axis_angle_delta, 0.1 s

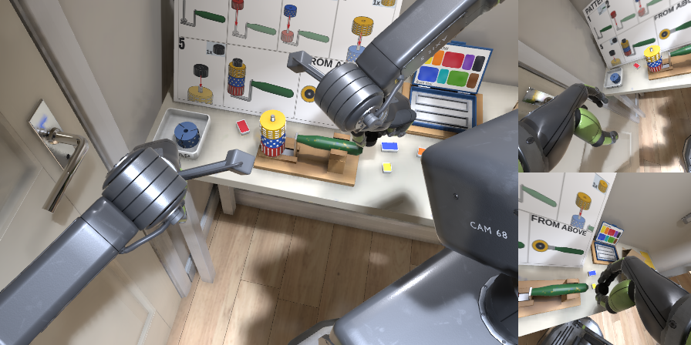R 346 -144 940, 1 -1 -100, 20 -98 1, 18, tips 15 30 124, 24 62 125, 7 64 125, -10 43 56, -22 42 51. L 398 179 975, 0 0 -100, -97 26 0, 60, tips 15 -9 125, 24 -84 125, 6 -84 126, -10 -40 66, -21 -39 60. Base. Camera 39 235 1567, 46 -25 -85, -52 -85 -3

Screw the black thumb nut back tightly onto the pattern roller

right position: 2.0 1.4 0.4; rotation: 0.00 -0.01 1.00 16.1; gripper: 0.3; thumb: 0.3 2.7 -1.0; index: -0.2 -1.2 -0.4; middle: -0.2 -1.4 -0.6; ring: 0.0 0.0 0.0; little: 0.1 0.0 0.0
left position: 0.0 0.0 0.0; gripper: 6.0; thumb: 0.0 0.0 0.0; index: 0.0 -0.1 0.0; middle: 0.0 0.0 0.0; ring: 0.0 0.0 -0.1; little: 0.0 0.0 0.0
base: 0.0 0.0 0.0
